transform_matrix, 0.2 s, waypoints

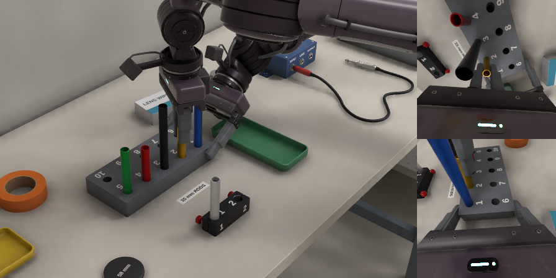R 579 241 23, 0 85 -53, 100 0 0, 100. L 547 295 82, 0 -1 -100, 87 -50 0, 14. Camera -100 997 728, 53 -63 -57, -76 -65 2
right matrix: -0.002 1.000 -0.002 0.579 0.533 0.003 0.846 0.241 0.846 0.001 -0.533 0.023; gripper: 0.100
left matrix: 0.498 0.867 -0.003 0.547 0.867 -0.498 -0.007 0.295 -0.007 0.001 -1.000 0.082; gripper: 0.014

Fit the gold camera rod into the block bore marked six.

right matrix: -0.008 1.000 -0.009 0.579 0.538 0.012 0.843 0.242 0.843 0.002 -0.538 0.024; gripper: 0.090
left matrix: 0.502 0.860 0.096 0.579 0.864 -0.492 -0.106 0.265 -0.044 0.136 -0.990 0.103; gripper: 0.000
